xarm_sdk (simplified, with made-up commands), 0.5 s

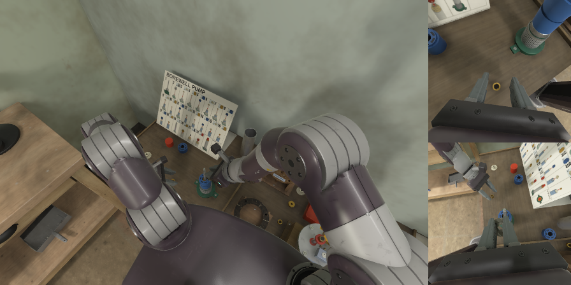R 286 168 259, 10 59 -80, 99 -15 1, 18. L 278 367 43, 36 -47 -81, -78 -62 1, 47. Base. Head 24 56. Camera 6 32 922, 51 23 -83, 41 -91 0
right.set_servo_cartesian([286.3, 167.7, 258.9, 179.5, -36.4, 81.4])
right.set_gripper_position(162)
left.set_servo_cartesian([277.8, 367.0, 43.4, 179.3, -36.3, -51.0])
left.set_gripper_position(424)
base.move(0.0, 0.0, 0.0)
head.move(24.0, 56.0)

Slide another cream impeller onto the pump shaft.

right.set_servo_cartesian([286.8, 167.7, 258.9, 179.5, -36.5, 81.4])
right.set_gripper_position(109)
left.set_servo_cartesian([294.4, 330.7, 73.5, 179.4, -39.1, -69.3])
left.set_gripper_position(686)
base.move(0.0, 0.1, 0.0)
